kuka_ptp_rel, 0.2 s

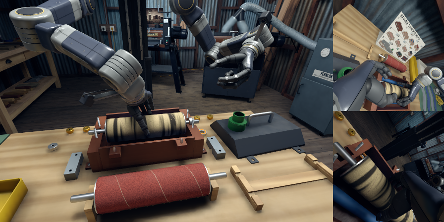R joints 6 73 -94 48 115 -95 -148, 451 1 90, 0 31 -95, -100 -5 -2, 89, tips 15 -4 125, 21 103 124, 4 97 126, -12 97 121, -27 96 107. L joints 90 41 -72 99 95 -75 48, 451 233 242, 0 -98 -21, -87 -10 48, 46, tips 15 -16 124, 24 -77 126, 6 -77 126, -10 -40 66, -22 -39 59. Torso joints 678. Base. Camera 931 -14 397, -86 16 -48, 18 98 0

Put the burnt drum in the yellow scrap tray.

R: PTP_REL {A1 2.03, A2 1.56, A3 2.71, A4 2.75, A5 1.74, A6 -1.03, A7 8.67}
R: GRIP(84.3)
R: SET_thumb({thumb_x -0.1, thumb_y 0.9, thumb_z 0.1})
R: SET_index({index_x -0.3, index_y -6.7, index_z 1.2})
L: PTP_REL {A1 -0.07, A2 0.02, A3 0.01, A4 -0.05, A5 -0.01, A6 0.03, A7 0.01}
